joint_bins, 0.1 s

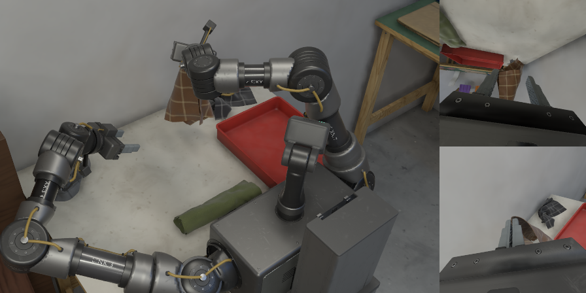R joints 165 -15 -130 81 -75 22 29, 563 -76 364, 79 -42 -46, -57 -78 -25, 2. L joints 117 53 -90 106 -44 35 87, 531 160 176, 16 -81 -56, 99 13 10, 59. Torso joints 455. Base. Camera -474 658 1212, 56 -46 -69, -61 -79 3

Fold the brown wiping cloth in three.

128 129 129 136 129 116 125 1 128 128 128 128 128 128 128 138 128 128 128 128
